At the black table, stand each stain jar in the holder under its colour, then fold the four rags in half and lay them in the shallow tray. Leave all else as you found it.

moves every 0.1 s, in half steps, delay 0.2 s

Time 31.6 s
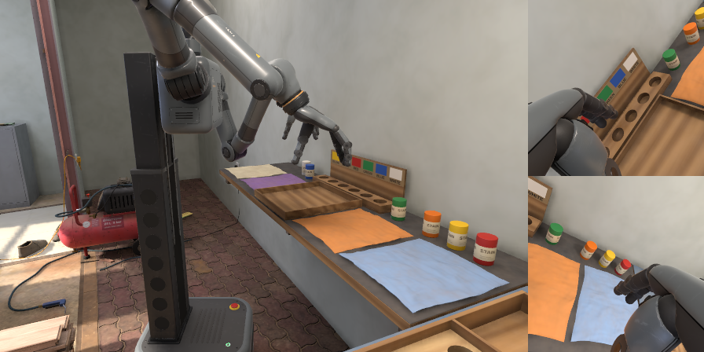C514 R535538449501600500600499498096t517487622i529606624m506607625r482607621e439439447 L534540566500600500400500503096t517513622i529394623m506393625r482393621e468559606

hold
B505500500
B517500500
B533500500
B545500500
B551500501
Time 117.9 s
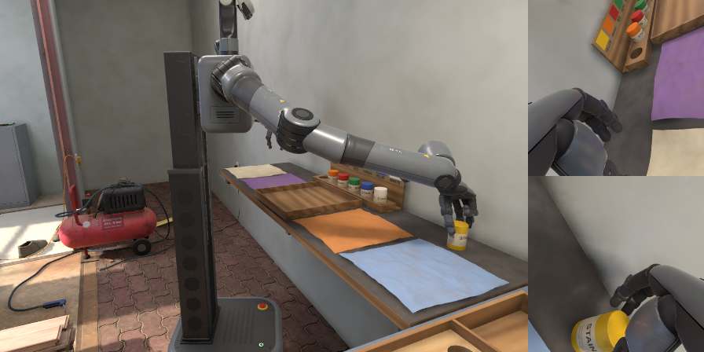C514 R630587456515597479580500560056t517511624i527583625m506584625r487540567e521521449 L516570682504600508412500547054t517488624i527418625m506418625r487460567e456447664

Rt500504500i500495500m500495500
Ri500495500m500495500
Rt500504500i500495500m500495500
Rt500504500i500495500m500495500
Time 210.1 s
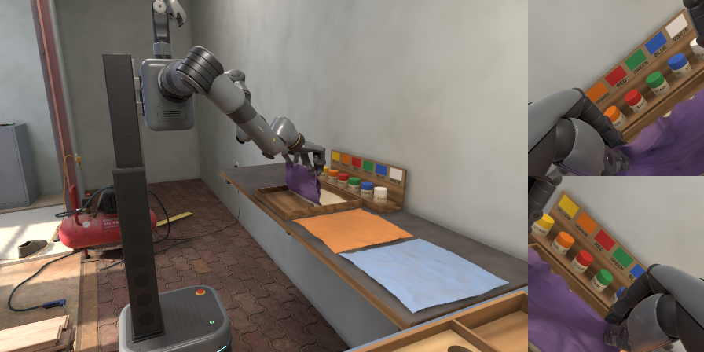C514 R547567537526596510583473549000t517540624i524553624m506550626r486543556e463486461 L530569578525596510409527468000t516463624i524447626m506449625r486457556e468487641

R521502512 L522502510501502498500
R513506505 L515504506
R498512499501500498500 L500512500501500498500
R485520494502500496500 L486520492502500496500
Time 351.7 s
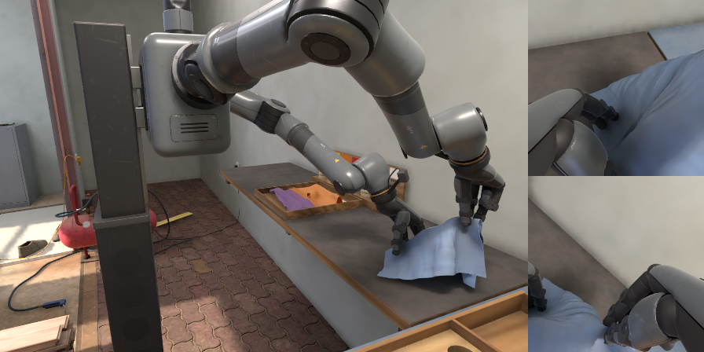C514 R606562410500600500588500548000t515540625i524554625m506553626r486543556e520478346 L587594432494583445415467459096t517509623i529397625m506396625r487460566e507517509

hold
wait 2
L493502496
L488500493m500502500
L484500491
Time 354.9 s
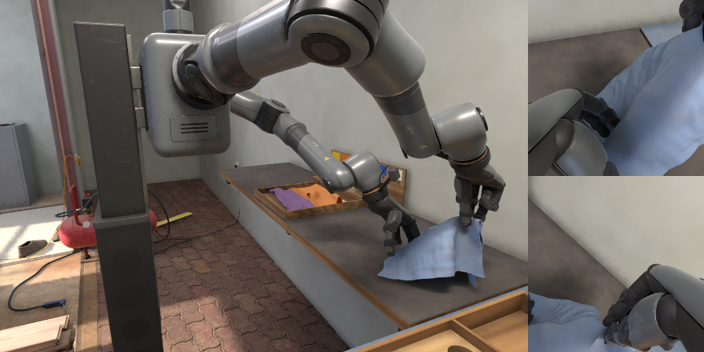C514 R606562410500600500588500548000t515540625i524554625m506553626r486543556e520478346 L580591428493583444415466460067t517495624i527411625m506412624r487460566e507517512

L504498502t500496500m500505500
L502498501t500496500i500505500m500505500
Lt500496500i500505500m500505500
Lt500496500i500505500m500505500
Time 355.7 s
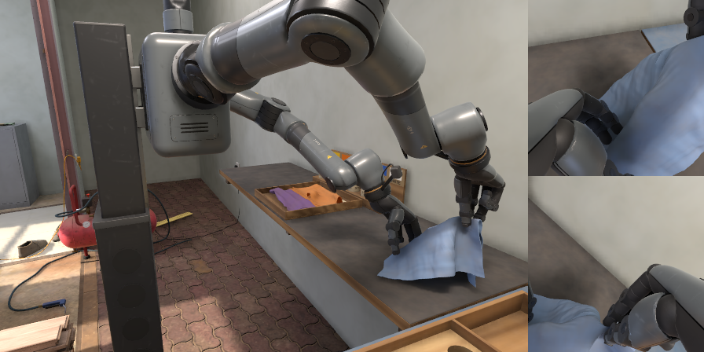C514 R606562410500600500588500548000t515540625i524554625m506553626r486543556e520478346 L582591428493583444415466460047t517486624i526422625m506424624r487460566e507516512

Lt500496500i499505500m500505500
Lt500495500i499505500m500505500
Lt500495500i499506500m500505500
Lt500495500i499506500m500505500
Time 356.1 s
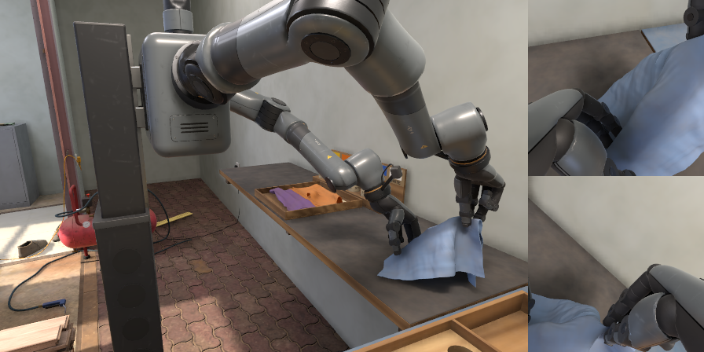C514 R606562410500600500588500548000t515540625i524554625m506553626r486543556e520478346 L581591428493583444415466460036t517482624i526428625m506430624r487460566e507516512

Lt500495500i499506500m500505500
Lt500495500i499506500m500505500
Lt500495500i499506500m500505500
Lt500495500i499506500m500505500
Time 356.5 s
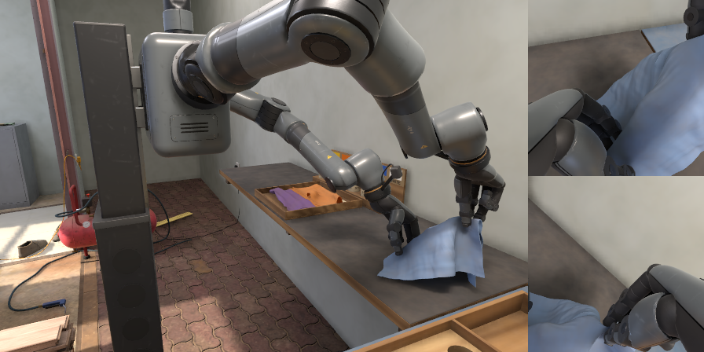C514 R606562410500600500588500548000t515540625i524554625m506553626r486543556e520478346 L581591428493583444415466460024t517476624i525435625m506436625r487460566e507516512

Lt500495500i499506500m500505500
Lt500494500i499506500m500505500
Lt499494500i499507500m500505500
Lt499494500i499507500m500505500
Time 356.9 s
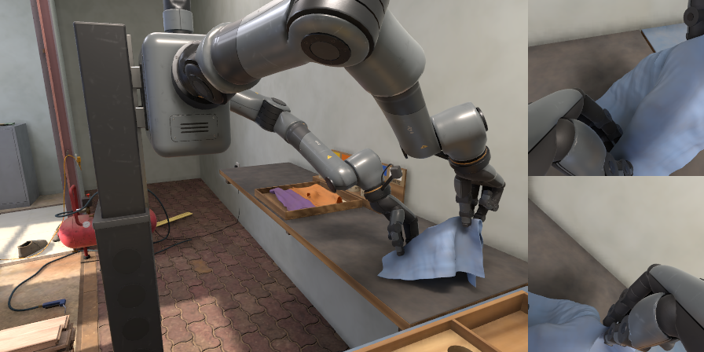C514 R606562410500600500588500548000t515540625i524554625m506553626r486543556e520478346 L581591428493583444415466460012t517470624i524442625m506442625r487460566e507516512

Lt500494500i499507499m500505500
Lt500494500m500505500
Lt500493500m500506500
Lt501492498i500504499m500503499
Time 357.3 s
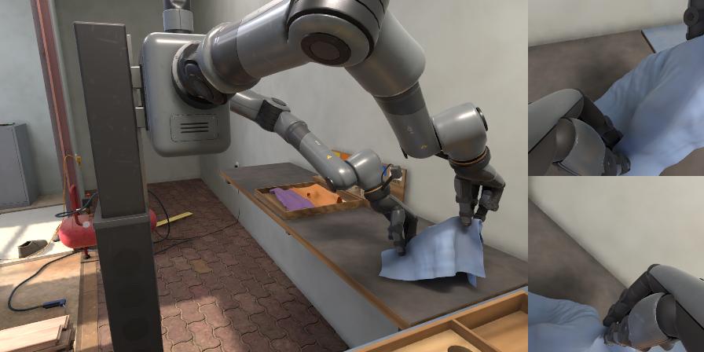C514 R606562410500600500588500548000t515540625i524554625m506553626r486543556e520478346 L581591428493583444415466460000t516465624i524449625m506447625r487460566e507516512

Lt502484495i499509497m500507496r500500498
Lt503477491i499513495m500510494r500500497
Lt503475490i499513494m500511494
Lr500500497
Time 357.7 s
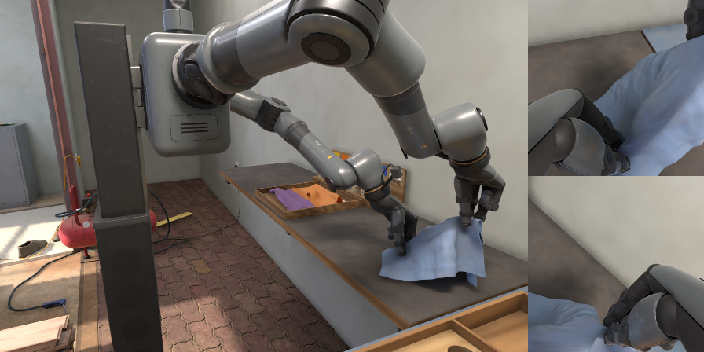C514 R606562410500600500588500548000t515540625i524554625m506553626r486543556e520478346 L581591428493583444415466460000t516464625i524450625m506450625r487460566e507516512

Lr500500497
hold
Lr500500497
hold
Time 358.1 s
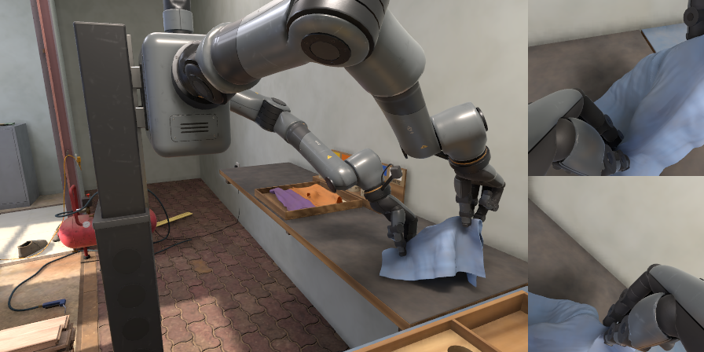C514 R606562410500600500588500548000t515540625i524554625m506553626r486543556e520478346 L581591428493583444415466460000t517462624i524449625m506451625r487460562e507516512

Lr500499497
hold
Lr500499498
Lr500499499
Lr500499499
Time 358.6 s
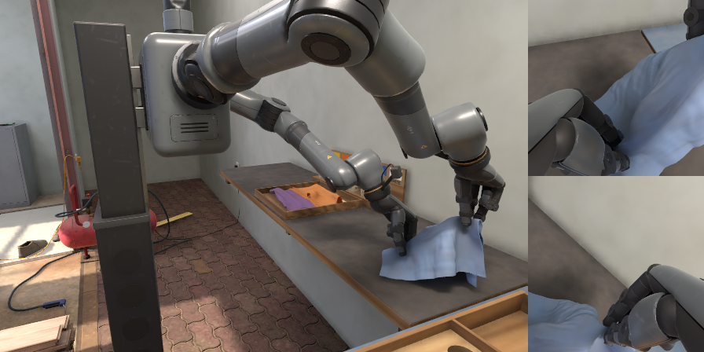C514 R606562410500600500588500548000t515540625i524554625m506553626r486543556e520478346 L581591428493583444415466460000t517462624i524449625m506451625r487459558e507516512

Lr500499499
R500496500499500502500 L498492504502502501500r500499499
R498490499 L498482508506504501500
R496482500499498502500 L498468512510506499500
R494478499498498504500 L495458518513508498500
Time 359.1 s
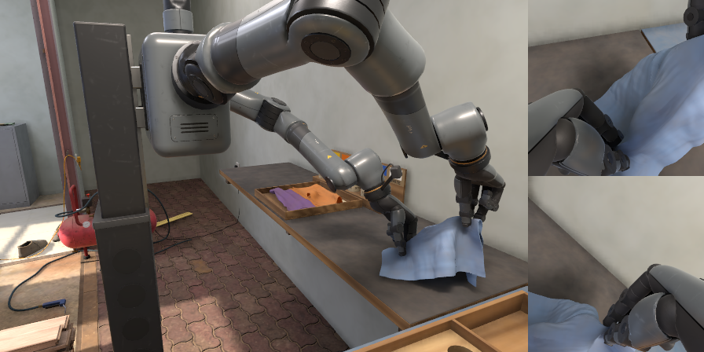C514 R606562410499600500588501548000t515540625i524554625m506553626r486543556e520478346 L581590429493583445415466460000t517462624i524449625m506451625r486458557e508515512

R492476498 L492456519514508499500
R492478498498500504500 L494456519513508500500
R490482497497498505500 L494456519513510500500
R490482497 L493456521514510499500e511458517
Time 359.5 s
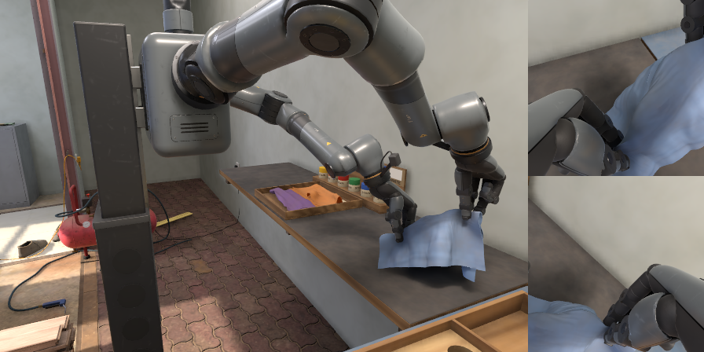C514 R605557410498600499587502549000t515540625i524554625m506553626r486543556e519475346 L580583432491588453413470461000t517462624i524449625m506451625r486457556e509510516

R488482500500500504500 L493456521514510499500
R485482506499500506500 L493458521514510499500
R484484509497498505500 L494458524514510499500
R481490510497498505500 L495458527514510499500
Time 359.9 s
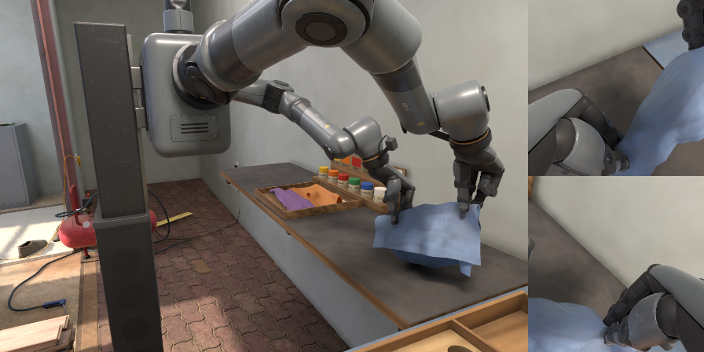C514 R602554410495600498587506549000t515540625i524554625m506553626r486543556e517473345 L579573437489592463410475465000t517462624i524449625m506451625r486457556e511502520

R482494513 L493460526514510499500
R483496514498500504500 L493462526514510499500
R482496515500498504500 L493462526516510500500
R481498517500498504500 L492462527516510500500e500460512
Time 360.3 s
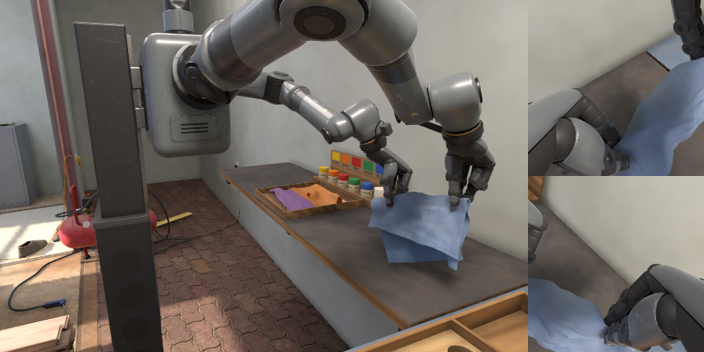C514 R598551412491600496586510550000t515540625i524554625m506553626r486543556e517472345 L577564443488596475407480469000t517462624i524449625m506451625r486457556e512495524

R483498518498500504500 L491464529516512500500
R482500520498500504500 L492466532516512500500
R486500517 L493474526514508499500
R492498511499498502500 L494484515509506500500
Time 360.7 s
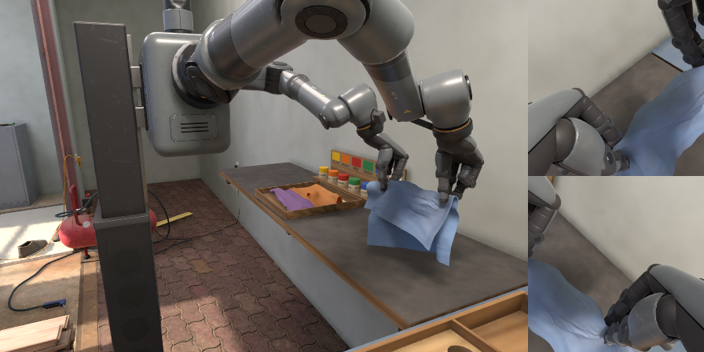C514 R594551415488599495585513550000t515540625i524554625m506553626r486543556e517471346 L576556450487598487405484475000t517462624i524449625m506451625r486457556e512487528

R494500506 L498492508504502500500
hold
hold
hold
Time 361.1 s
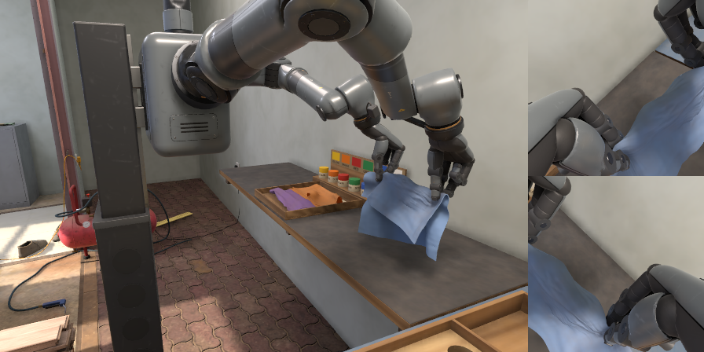C514 R592551418487599494585514551000t515540625i524554625m506553626r486543556e518472346 L575552454487599495403486478000t517462624i524449625m506451625r486457556e511483530

hold
hold
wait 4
R492498519 L492500519
R485498540 L484498541
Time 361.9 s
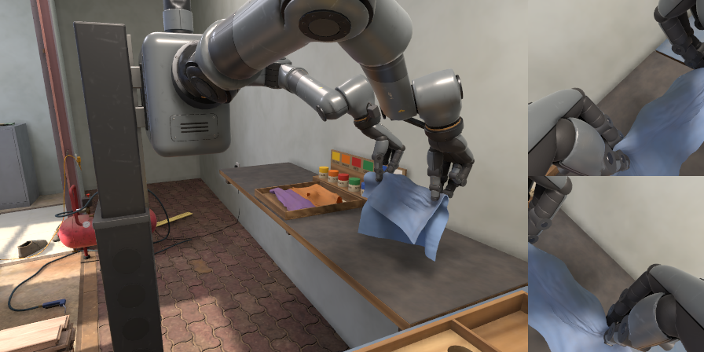C514 R592551418487599494585514551000t515540625i524554625m506553626r486543556e518472346 L575552454487599495403486478000t517462624i524449625m506451625r486457556e511483529

R474500563 L476498564
R468500578e532522517 L469498581e468486576
R465500586e538526523 L466498586500502500500e460484576
R465500586e540532527 L466498586e456490576
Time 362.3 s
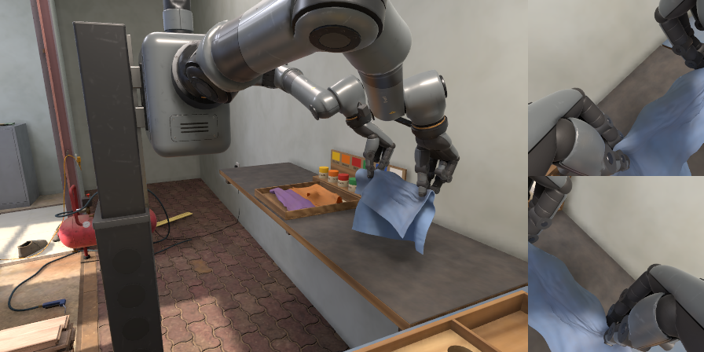C514 R588551428487599495585514551000t515540625i524554625m506553626r486543556e521475347 L571552464487599495403486478000t517462624i524449625m506451625r486457556e508483538

R467502582e543536530 L466500584500500500500e449490572
R467502582 L466500584e445490568
R465502581 L466500584e441490561
R464502583 L467500585e436486558
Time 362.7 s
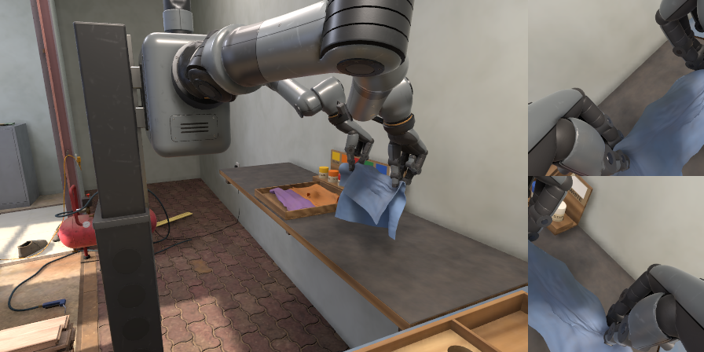C514 R581551447487599495585514551000t515540625i524554625m506553626r486543556e530481353 L563552483487599495403487479000t517462624i524449625m506451625r486457556e498480554

R463504580 L466500584
R466502579 L467498582
R466502579 L467500580502502501500
R463502580500502500500 L467500580
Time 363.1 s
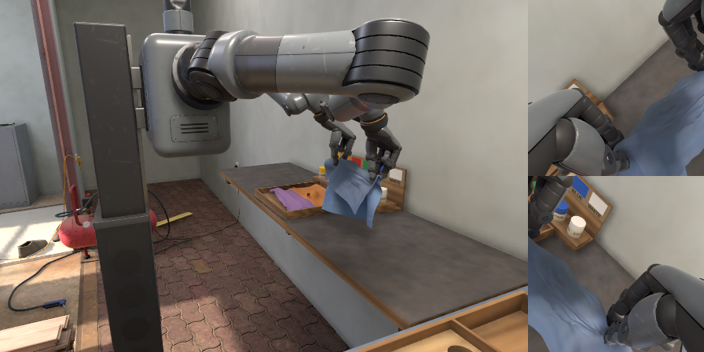C514 R573552464487599495585514551000t515540625i524554625m506553626r486543556e539490363 L556552501487599494403486478000t517462624i524449625m506451625r486457556e484478567

R460504578e533526573 L465500581e425482532
R455504578499502502500e530520578 L459500583499502502500
R449504577498504504500e526522582 L455500582500502504500
R444504577e520520584 L451500581500502504500
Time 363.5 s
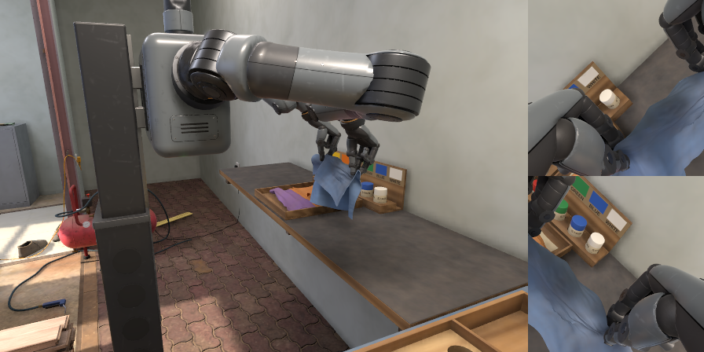C514 R564552482486599495586515550000t515540625i524554625m506553626r486543556e548497378 L548552519487599495403486479000t517462624i524449625m506451625r486457556e468476576

R442506573499504502500 L451500578500502504500
R437506570500504504500 L447502576500502504500
R435506565500504504500 L448502570500502504500
R438506559499504502500 L448500565
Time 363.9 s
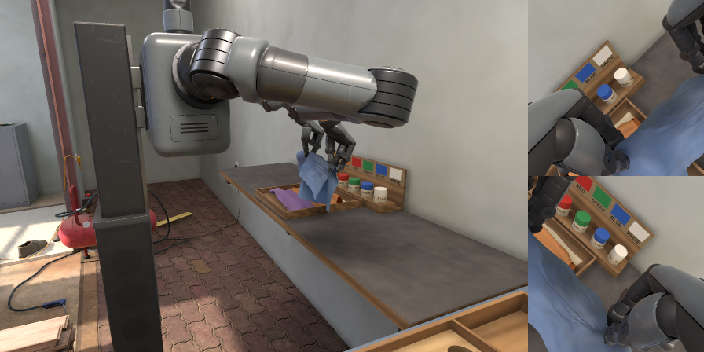C514 R552554499483598494587518547000t515540625i524554625m506553626r486543556e552502397 L537552536484598494403483481000t517462624i524449625m506451625r486457556e449472580

R440508551499504502500 L450500557498502504500
R441508545498504504500e493506562 L452502551500502504500
R442510539498504504500 L453504545500504504500
R442510535500504504500 L453506540500506504500
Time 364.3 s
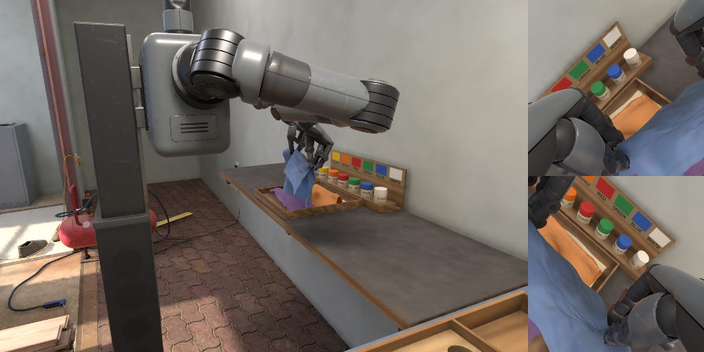C514 R538555512480598494588520544000t515540625i524554625m506553626r486543556e552506414 L526552550481598493404480483000t517462624i524449625m506451625r486457556e433469579

R441512529501506503500 L453508536500506504500
R439514524499506502500 L451510530500506504500
R438514518498506504500 L450512525500506504500
R439514515500506504500 L452514521500506504500
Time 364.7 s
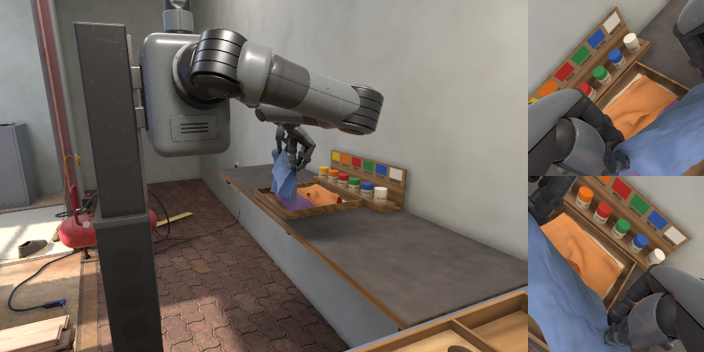C514 R525557519478597494589523540000t515540625i524554625m506553626r486543556e549508426 L515554558478597494404477487000t517462624i524449625m506451625r486457556e422467576

R450514509 L460512515
R464512503499502502500 L470508509499502502500
R482506499499502502500 L486502504499502502500
L497500501
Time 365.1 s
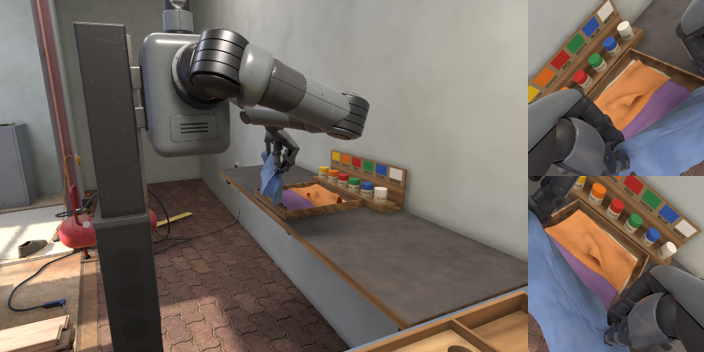C514 R513560523476597494590525537000t515540625i524554625m506553626r486543556e545512434 L505557562476597494404475491000t517462624i524449625m506451625r486457556e413465573

hold
hold
hold
hold
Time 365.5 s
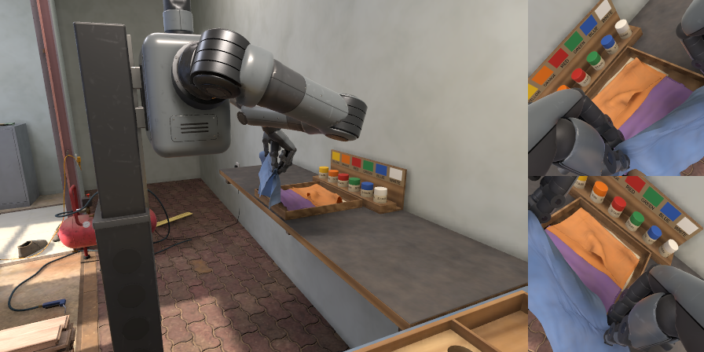C514 R511560523475597495590525536000t515540625i524554625m506553626r486543556e544513436 L504557562475597494404474491000t517462624i524449625m506451625r486457556e412465572

hold
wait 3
R502510496 L502508501
R502518496 L502518501
R504526497e500502496 L503528504
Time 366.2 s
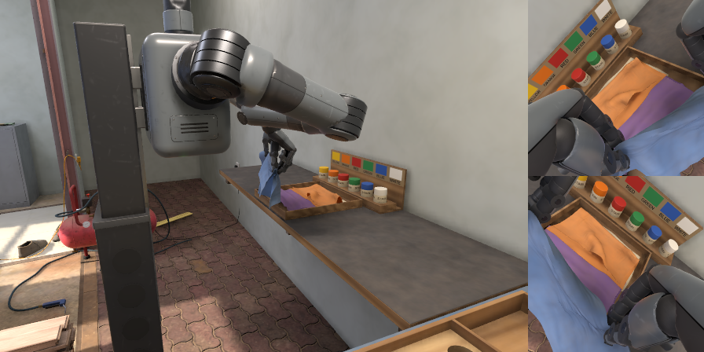C514 R511561523475597495590525536000t515540625i524554625m506553626r486543556e544513436 L504557562475597494404475491000t517462624i524449625m506451625r486457556e412465572

R505532498499498502500e499502497 L503532504
R509530500 L504530505
R511526501 L509526505
R522522505499500502500 L520520509501500503500
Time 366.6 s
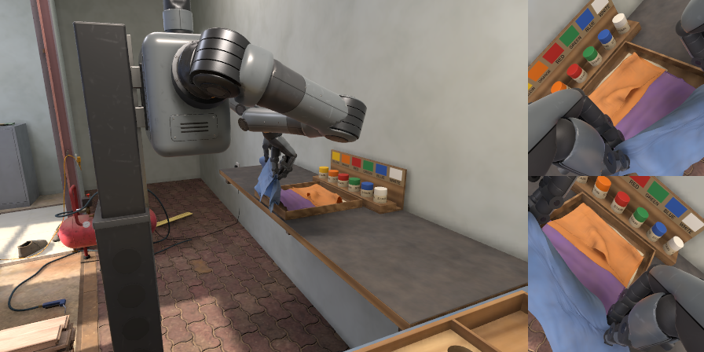C514 R512567523475597494590526536000t515540625i524554625m506553626r486543556e543514435 L504564562475597494404474491000t517462624i524449625m506451625r486457556e415466574

R534518509 L530516512
R542514511499500502500 L538514514
R543514512499498502500 L538514514
R542514511499498502500 L534514512499498502500
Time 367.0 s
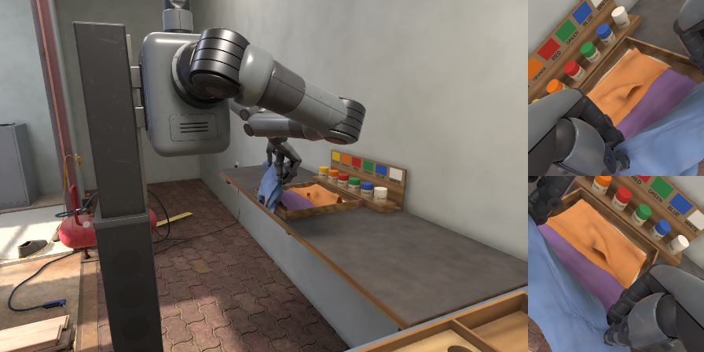C514 R516570525474596494589527536000t515540625i524554625m506553626r486543556e543515435 L508567564473596494404473491000t517462624i524449625m506451625r486457556e420468576

R537512511501498503500 L532512513
R535512510501498503500 L530510512499498502500
R536512509499498502500 L528510511499498502500e533504507
R535512510499498502500 L528512511
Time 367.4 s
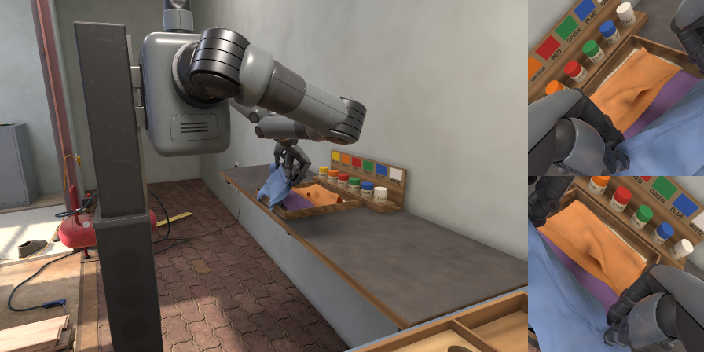C514 R525573529472596493588528537000t515540625i524554625m506553626r486543556e543514435 L515571567472596493405472491000t517462624i524449625m506451625r486457556e428471579

R535510510 L528510511500498500500
R534510509501498503500 L525510509499496502500
R532508508501496503500e504492502 L523508508
R527506505 L519506508
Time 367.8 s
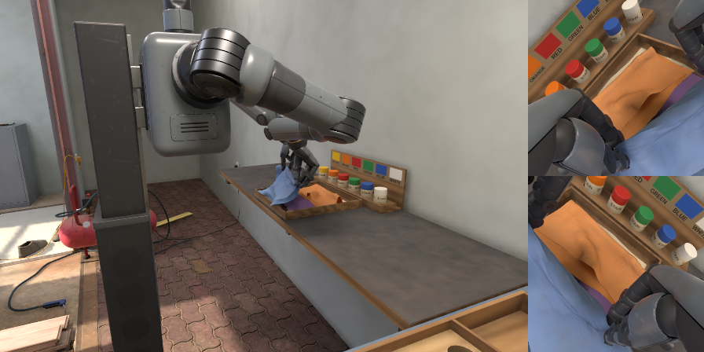C514 R532576531471595492588530537000t515540625i524554625m506553626r486543556e543514435 L521573570471595492405470489000t517462624i524449625m506451625r486457556e435472580

R520504504 L513504505
R511502501 L507502504
hold
R503500499500500500500
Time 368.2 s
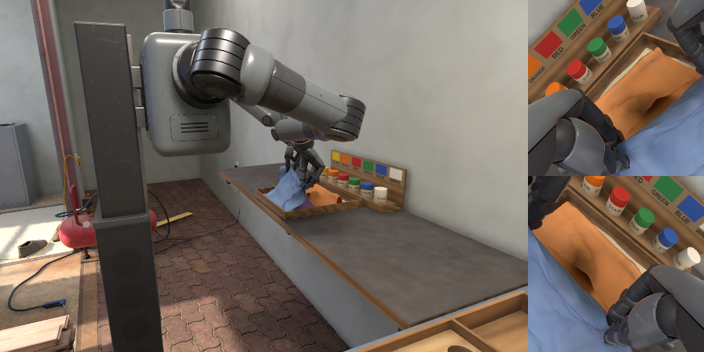C514 R536577533470595492587531539000t515540625i524554625m506553626r486543556e543513436 L525575571471595492405470489000t517462624i524449625m506451625r486457556e439474581

R501500498 L498498499501500503500
hold
L500500500500500500500
hold
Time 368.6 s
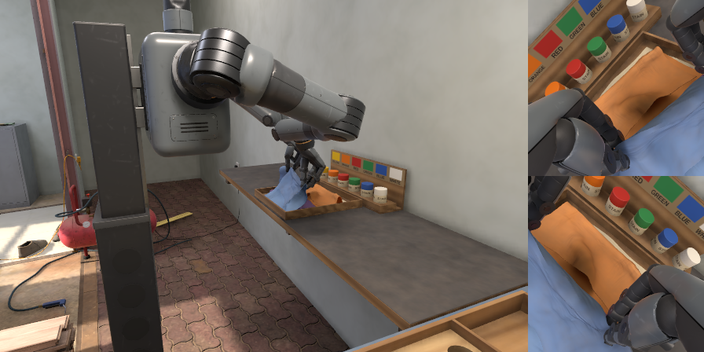C514 R536577533470595492587531539000t515540625i524554625m506553626r486543556e543513436 L525574571470595492406469488000t517462624i524449625m506451625r486457556e439474581

hold
R504500502498498499500 L507500504
R507500504496498498500 L514500508503500499500
R509500505494496499500 L516502509506500501500
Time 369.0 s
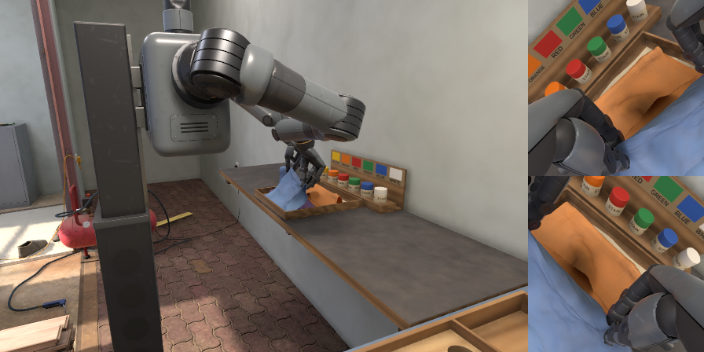C514 R537577533470595492587531539000t515540625i524554625m506553626r486543556e543513436 L525575571470595492406469488000t517462624i524449625m506451625r486457556e440474581

R507498504492494498500 L512504507506498501500
R500496500496490500500 L502502501504492502500
R493492496497484501500 L489502496501486503500
R486488492498480504500 L475502491500484504500
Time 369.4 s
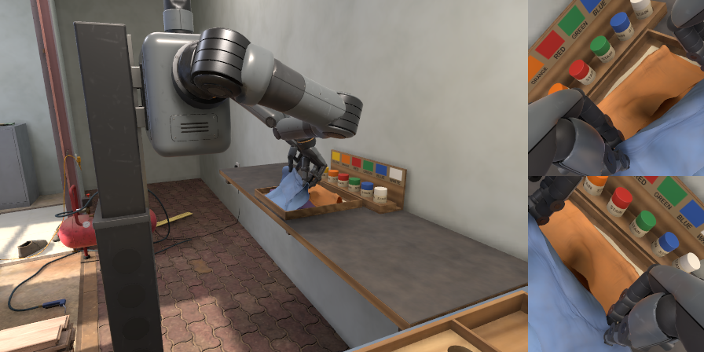C514 R538577534471595486586532541000t515540625i524554625m506553626r486543556e542512439 L528575573469595495406469486000t517462624i524449625m506451625r486457556e442475581

R481484492498480504500 L469504490498484504500
R481486492498480504500 L469504490498484504500
R483488493496482503500 L471506491498482504500
R483490493496484503500 L472508489498482504500
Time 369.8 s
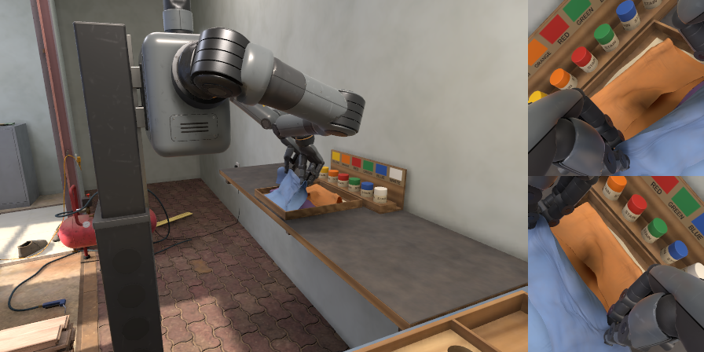C514 R535574532472594481578534552000t515540625i524554625m506553626r486543556e543511438 L523576571468594491409467475000t517462624i524449625m506451625r486457556e440475581

R485492494499486502500 L472508489498482504500
R485492494499486502500 L471510491499480502500
R485492494498486504500 L472512489499480502500
R487494495498490504500 L477510492498484504500
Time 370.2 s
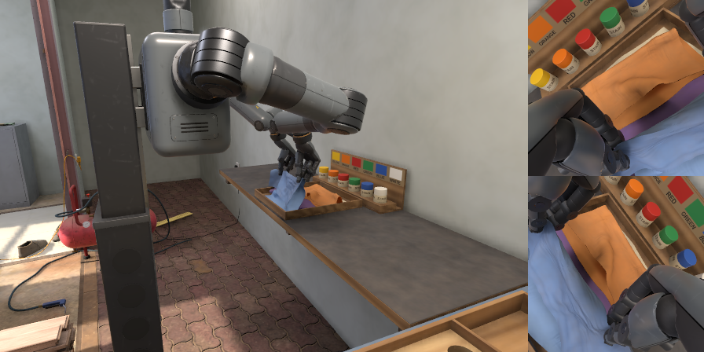C514 R532572531473593477571536560000t515540625i524554625m506553626r486543556e544509437 L517577568467593485414464463000t517462624i524449625m506451625r486457556e436475581

R491498495499492502500 L482506495498490504500
L492504498
R499500497 L498502499500498500500
L500500500
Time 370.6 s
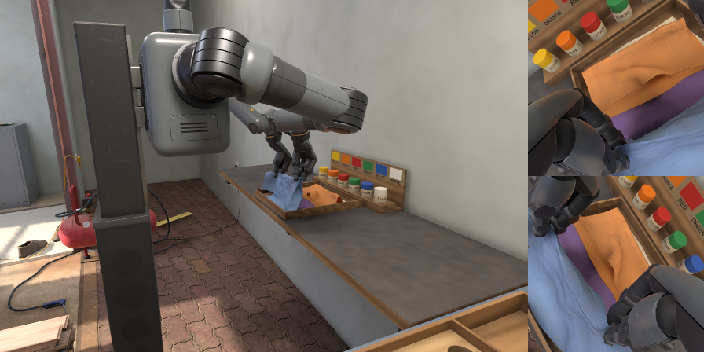C514 R529571530474593474566537565000t515540625i524554625m506553626r486543556e545509437 L512579566468593481419463454000t517462624i524449625m506451625r486457556e433475581

hold
hold
R502500501 L493496496
L485494494499498502500
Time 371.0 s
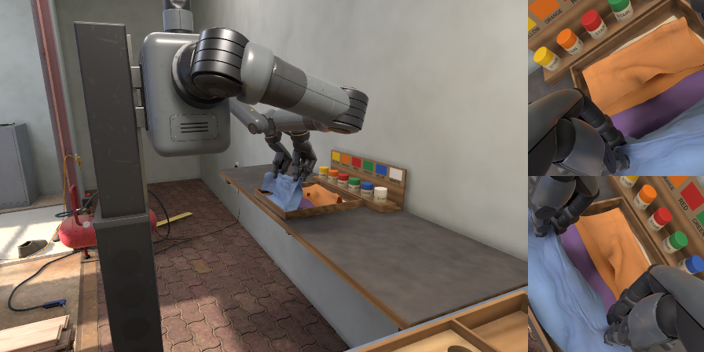C514 R529571530473593474566537565000t515540625i524554625m506553626r486543556e545509437 L512579566468593481420463454000t517462624i524449625m506451625r486457556e433475581

R500498500500498500500 L480494491498496504500
R500498500 L480496491498496504500
R504500502 L489502494
R511502506500502500500 L500508500
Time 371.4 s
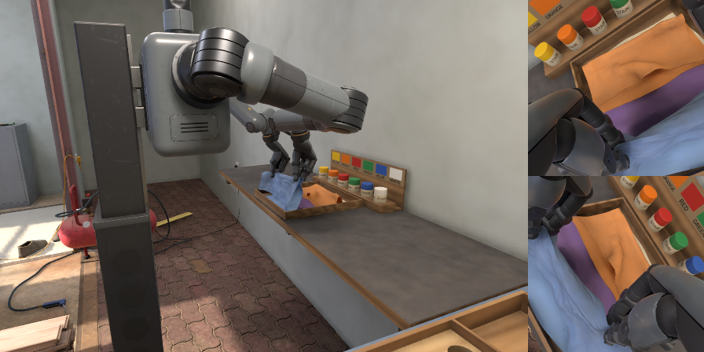C514 R529571530474593473565537566000t515540625i524554625m506553626r486543556e545509437 L509578565467592480421461452000t517462624i524449625m506451625r486457556e431474580

R520506509 L510518503
R527508513500504500500e499494511 L513528505503502499500e524510506
R531510515 L515530506504504497500
R529512514501504498500 L517524507502506496500
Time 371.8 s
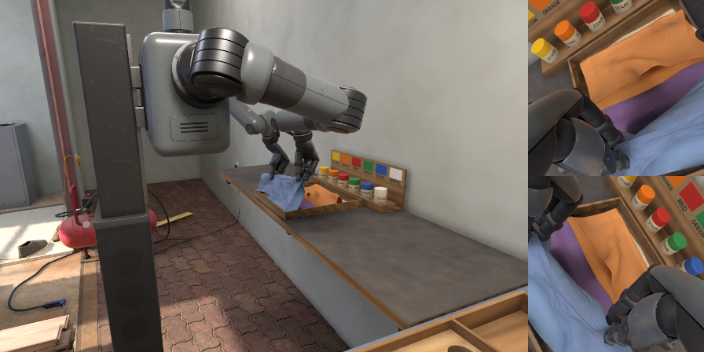C514 R532572532473593474566538565000t515540625i524554625m506553626r486543556e544509438 L509581565466592480422461452000t517462624i524449625m506451625r486457556e432475580

R526514510501506498500 L515522506502504496500
R523518508502506496500 L515518506502504496500
R521520507502504496500 L515516506502504496500
R519522506504504497500 L515516506502506496500
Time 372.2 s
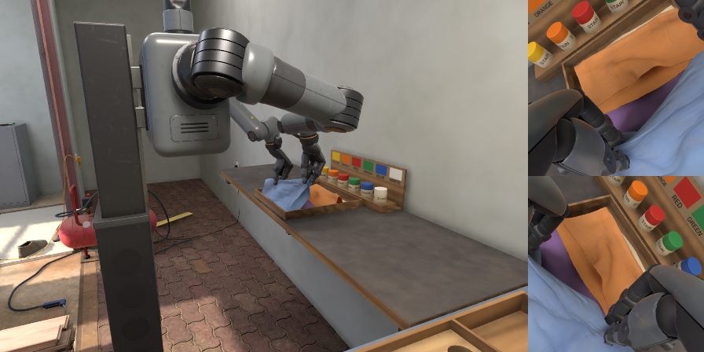C514 R538574535473593475569537562000t515540625i524554625m506553626r486543556e543509440 L513587566468593482419463454000t517462624i524449625m506451625r486457556e437478581

R515520506504504497500 L512512507
R510514503 L509508505501502498500
R504508500
L500500500
